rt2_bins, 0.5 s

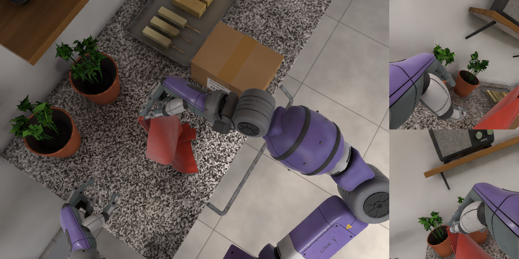R 477 -355 351, 51 68 -54, 85 -48 20, 0, tips 9 42 125, 17 48 125, 6 45 63, -10 43 56. L 483 -175 263, 7 -85 -52, -100 -4 -7, 31, tips 15 -15 125, 15 -77 126, 6 -44 74, -10 -40 66. Camera 264 -212 1023, 15 -24 -96, -84 -54 0

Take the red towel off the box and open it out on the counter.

0 132 134 129 134 136 128 255 128 128 128 128 128 128 128 128 128 128 128 128 129 126 129 125 127 128 186 128 126 128 128 128 128 128 128 128 128 128 128
